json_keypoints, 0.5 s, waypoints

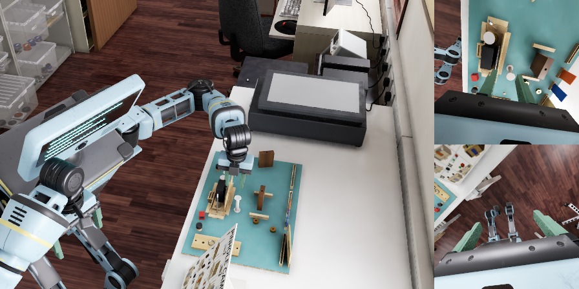R 340 -133 333, 0 0 -100, 0 -100 0, 110. L 405 435 121, -1 1 -100, 90 44 0, 40. Base. Camera 1047 -508 1257, -46 61 -65, 79 62 1
{"right": {"points": [339.6, -133.2, 453.3, 339.7, -68.2, 333.3, 339.7, -198.2, 333.3]}, "left": {"points": [406.0, 434.0, 241.5, 432.1, 447.8, 121.4, 378.5, 421.4, 121.5]}, "base": [0.0, 0.0, 0.000]}

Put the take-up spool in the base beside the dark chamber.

{"left": {"points": [428.5, 423.7, 227.5, 455.3, 436.9, 107.5, 401.7, 410.4, 107.5]}}
